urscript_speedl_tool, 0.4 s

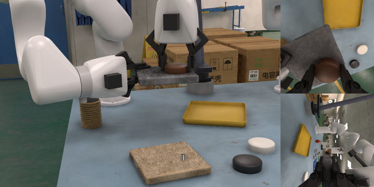R -8 190 898, 87 -1 50, 0 -100 0, 18. L 83 156 838, 0 100 0, 94 0 -34, 59. Camera 354, -1 27 96, 100 4 0

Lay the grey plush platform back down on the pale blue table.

speedl(in_tool([0.000, 0.002, 0.000, 0.00, 0.02, -0.03]), a=5) # right
rq_move(255) # right
speedl(in_tool([0.001, 0.000, 0.000, 0.01, -0.02, -1.91]), a=5) # left
rq_move(113) # left
